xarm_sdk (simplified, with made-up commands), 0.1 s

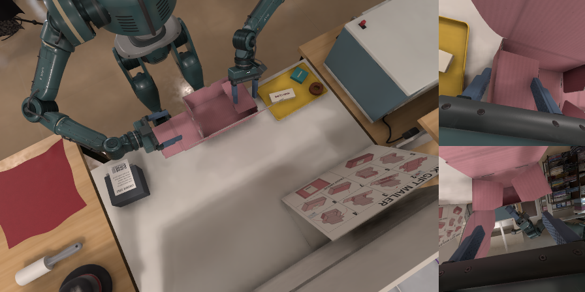R 435 -98 975, -2 97 -25, -100 -2 0, 102. L 461 194 955, 50 -23 -83, -9 -97 22, 70. Base. Camera 845 -88 1826, -29 11 -95, 48 87 -4
right.set_servo_cartesian([434.9, -97.5, 974.9, 179.4, 75.3, -89.3])
right.set_gripper_position(790)
left.set_servo_cartesian([461.4, 194.0, 954.8, 165.4, -30.8, 2.1])
left.set_gripper_position(544)
base.move(0.0, 0.0, 0.0)

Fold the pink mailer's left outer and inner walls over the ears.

right.set_servo_cartesian([435.5, -97.1, 974.6, 179.6, 75.4, -88.9])
left.set_servo_cartesian([461.6, 196.5, 951.5, 166.2, -30.5, 1.9])
left.set_gripper_position(541)
